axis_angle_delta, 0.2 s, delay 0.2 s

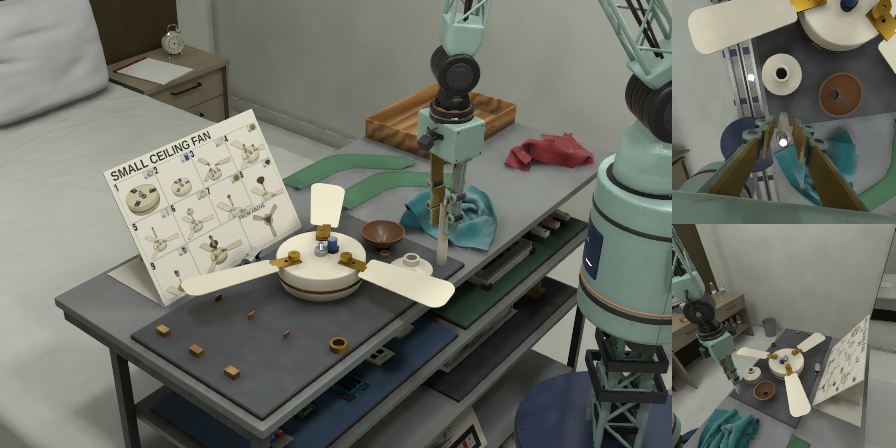R 476 70 924, 0 0 -100, 59 -80 0, 36. Base. Camera 627 1719 1885, 4 -86 -51, -100 -5 0

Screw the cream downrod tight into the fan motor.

position: 0.0 0.0 0.0; rotation: 0.08 -1.00 0.05 0.1; gripper: 0.9
base: 0.0 0.0 0.0
